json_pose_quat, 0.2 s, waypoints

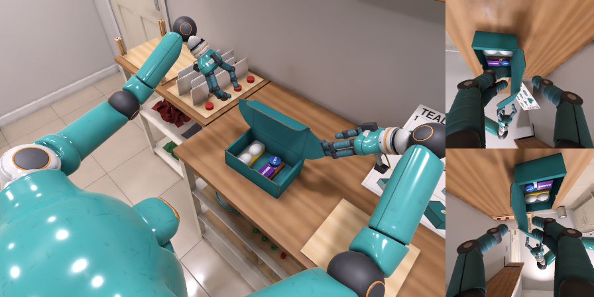R 618 -200 1098, 16 74 -65, -98 20 -1, 39, tips 0 -29 145, 12 28 147, -12 28 147. L 624 173 1089, 18 -60 -78, 98 13 13, 40, tips 0 29 145, 12 -28 147, -12 -28 147. Base. Camera 70 -309 1646, 47 45 -76, 66 -75 -4
{"right": {"position": [0.618, -0.200, 1.098], "rotation": [0.325, -0.575, 0.704, 0.261], "gripper": 0.039, "thumb": [0.000, -0.029, 0.145], "index": [0.012, 0.028, 0.147], "middle": [-0.012, 0.028, 0.147]}, "left": {"position": [0.624, 0.173, 1.089], "rotation": [0.285, 0.638, 0.695, -0.167], "gripper": 0.040, "thumb": [0.000, 0.029, 0.145], "index": [0.012, -0.028, 0.147], "middle": [-0.012, -0.028, 0.147]}, "base": [0.000, 0.000, 0.000]}

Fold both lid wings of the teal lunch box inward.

{"right": {"position": [0.624, -0.201, 1.090], "rotation": [0.306, -0.630, 0.692, 0.173], "gripper": 0.040}, "left": {"position": [0.624, 0.174, 1.089], "thumb": [0.000, 0.029, 0.146]}}
